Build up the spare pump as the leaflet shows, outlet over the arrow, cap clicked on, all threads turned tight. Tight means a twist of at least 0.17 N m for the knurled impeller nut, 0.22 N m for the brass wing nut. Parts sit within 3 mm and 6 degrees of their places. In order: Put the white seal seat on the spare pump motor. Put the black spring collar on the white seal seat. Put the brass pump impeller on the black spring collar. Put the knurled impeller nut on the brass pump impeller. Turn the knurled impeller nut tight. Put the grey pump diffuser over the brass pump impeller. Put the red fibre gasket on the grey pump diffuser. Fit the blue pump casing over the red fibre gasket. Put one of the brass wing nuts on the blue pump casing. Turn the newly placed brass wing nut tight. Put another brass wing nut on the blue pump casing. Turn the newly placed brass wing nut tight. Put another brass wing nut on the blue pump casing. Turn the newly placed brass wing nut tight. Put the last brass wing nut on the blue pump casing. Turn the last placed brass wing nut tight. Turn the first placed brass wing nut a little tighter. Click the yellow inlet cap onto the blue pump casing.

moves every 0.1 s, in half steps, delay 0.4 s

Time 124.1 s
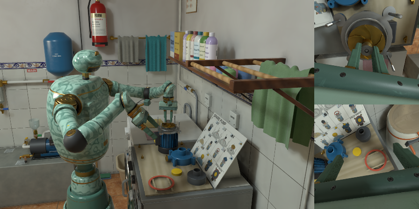C516 R499621549568573502496506400110e419607494 L517646650500600501401500517023e483614710

hold
R516496505 L500500500500500500513
R536496508500502500500 L500496502
R555514511 L500478504
R569534516498504496485 L499460514500494500500
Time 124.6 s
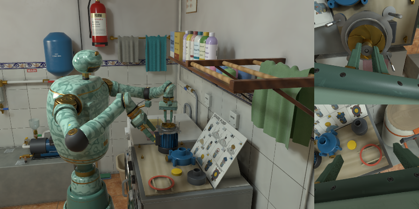C516 R497624549563577500500500400110e421606495 L517646650500600501401500517023e483614710

R573550516 L498456542496478500500
R571558516498504496489 L494460570490464501500
R569562518498504494500 L493466586482452501500
R567566518500504494488 L495474592478444499500
R563570516500504494500 L497478594476440495500
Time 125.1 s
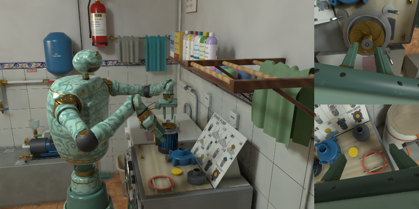C516 R510629552564577498498499400095e429609500 L517640653500600501401500513036e484610711

R561572511498504494490 L497478594474436491500
R559572513498502494500 L497478592473432486500
R557572513500502494500 L499478590473430482500
R555570513500502494500 L501478588477430479500
R549566511500502496500 L503478584479432475500
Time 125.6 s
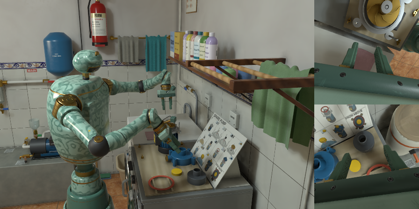C516 R529647557566575495494498400062e438620511 L516632677507598483407500463036e470606734

R540552508500502496500 L505478582482436471500
R528534508 L507482581484442471500
R514516505 L506490566489460477500
L505498548495480486500
L503500526498492494500
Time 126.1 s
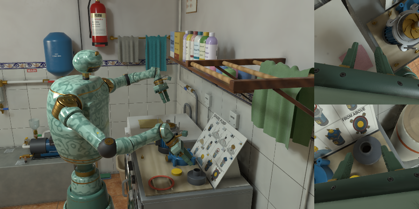C516 R544666560568573494493498400062e445628523 L516627701541588478450501413036e441598755

hold
hold
L500500500
R500502500
R504516500
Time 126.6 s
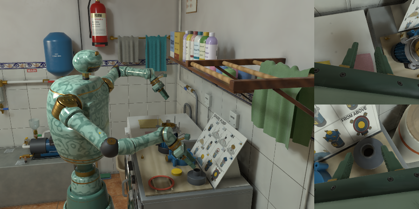C516 R547669561569572494492498400062e447630527 L518625715559580485474501403036e422582759

R510530501498500498500
R512540499
R512542499
R510536499
R506524500
R502512500
